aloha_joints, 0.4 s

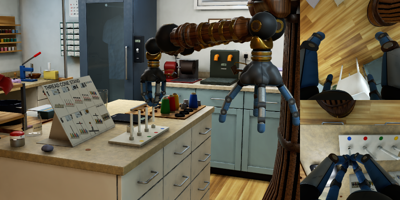R joints 27 75 -90 106 77 -91 46, 608 15 1003, -1 5 -100, 84 54 2, 7, tips 0 -12 179, 13 0 180, 0 14 179, -13 0 179. L joints 27 84 86 119 -87 -96 -55, 150 747 1098, 0 0 -100, 0 -100 0, 195, tips 0 110 179, 110 0 179, 0 -110 179, -110 0 179. Torso joints 405. Base. Camera 248 2052 1376, 18 -97 -17, -98 -18 0
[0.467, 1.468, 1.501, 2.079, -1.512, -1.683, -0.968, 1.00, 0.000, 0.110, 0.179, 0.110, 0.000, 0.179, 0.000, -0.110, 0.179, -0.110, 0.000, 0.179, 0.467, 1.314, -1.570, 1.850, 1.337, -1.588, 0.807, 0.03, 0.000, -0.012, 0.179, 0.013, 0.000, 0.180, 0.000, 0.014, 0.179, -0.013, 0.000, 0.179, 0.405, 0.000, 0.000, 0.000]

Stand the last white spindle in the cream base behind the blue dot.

[0.467, 1.468, 1.502, 2.079, -1.511, -1.682, -0.968, 1.00, 0.000, 0.110, 0.179, 0.110, 0.000, 0.179, 0.000, -0.110, 0.179, -0.110, 0.000, 0.179, 0.471, 1.293, -1.589, 1.845, 1.310, -1.573, 0.802, 0.00, 0.000, -0.004, 0.174, -0.001, 0.002, 0.172, 0.000, 0.001, 0.172, 0.001, 0.000, 0.172, 0.405, 0.000, 0.000, 0.000]
